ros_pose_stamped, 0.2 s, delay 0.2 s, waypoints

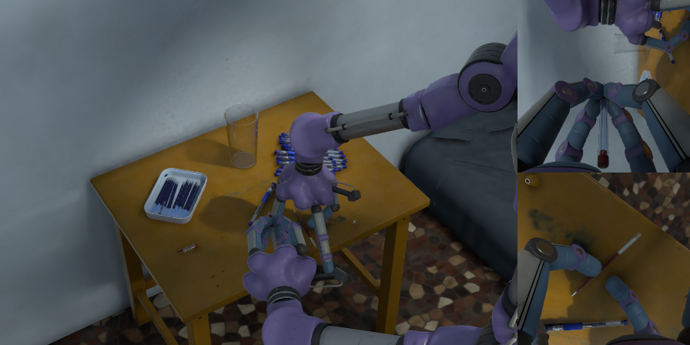R 595 -106 7, 3 5 -100, 63 78 5, 16, tips 0 -18 163, 145 0 158, 0 18 163, -146 0 158. L 550 98 217, 61 -79 -5, -59 -41 -70, 4, tips 0 11 178, 11 0 179, 0 -12 178, -12 1 178. Camera -64 1067 1420, 40 -61 -68, -85 -53 -3
right_pose: {position: {x: 0.5954, y: -0.1056, z: 0.0066}, orientation: {x: 0.334, y: 0.942, z: 0.027, w: 0.004}}
right_gripper: {position: 0.0162}
right_thumb: {thumb_x: 0.0000, thumb_y: -0.0179, thumb_z: 0.1627}
right_index: {index_x: 0.1453, index_y: 0.0000, index_z: 0.1583}
right_middle: {middle_x: -0.0004, middle_y: 0.0179, middle_z: 0.1626}
right_ring: {ring_x: -0.1455, ring_y: 0.0000, ring_z: 0.1580}
left_pose: {position: {x: 0.5503, y: 0.0979, z: 0.2175}, orientation: {x: 0.480, y: -0.541, z: 0.688, w: 0.051}}
left_gripper: {position: 0.0037}
left_thumb: {thumb_x: 0.0000, thumb_y: 0.0111, thumb_z: 0.1781}
left_index: {index_x: 0.0107, index_y: 0.0004, index_z: 0.1786}
left_middle: {middle_x: -0.0004, middle_y: -0.0121, middle_z: 0.1776}
left_ring: {ring_x: -0.0125, ring_y: 0.0005, ring_z: 0.1777}

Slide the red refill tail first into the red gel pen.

right_pose: {position: {x: 0.5954, y: -0.1057, z: 0.0046}, orientation: {x: 0.336, y: 0.941, z: 0.029, w: 0.000}}
right_gripper: {position: 0.0161}
right_thumb: {thumb_x: 0.0000, thumb_y: -0.0178, thumb_z: 0.1627}
right_index: {index_x: 0.1456, index_y: 0.0000, index_z: 0.1579}
right_middle: {middle_x: -0.0004, middle_y: 0.0178, middle_z: 0.1626}
right_ring: {ring_x: -0.1460, ring_y: 0.0000, ring_z: 0.1579}
left_pose: {position: {x: 0.5508, y: 0.0977, z: 0.2172}, orientation: {x: 0.480, y: -0.544, z: 0.687, w: 0.049}}
left_gripper: {position: 0.0000}
left_thumb: {thumb_x: -0.0030, thumb_y: -0.0097, thumb_z: 0.1635}
left_index: {index_x: -0.0195, index_y: 0.0015, index_z: 0.1564}
left_middle: {middle_x: -0.0004, middle_y: 0.0141, middle_z: 0.1594}
left_ring: {ring_x: 0.0178, ring_y: 0.0017, ring_z: 0.1556}
